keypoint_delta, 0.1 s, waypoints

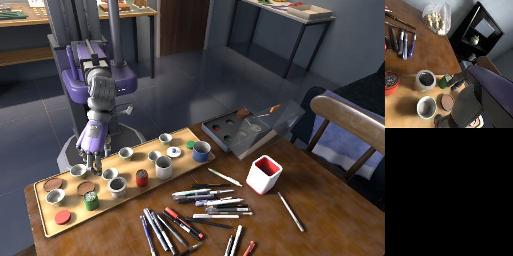R -224 584 492, 0 100 0, -13 0 -99, 60, tips 15 10 122, 24 85 123, 7 85 123, -8 32 79, -18 32 71. Base. Camera 682, 7 64 76, 99 -10 0

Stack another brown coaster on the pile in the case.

R460507470497501494504500502t499501500i500500500m500500500r500500499l500500499 B499500499
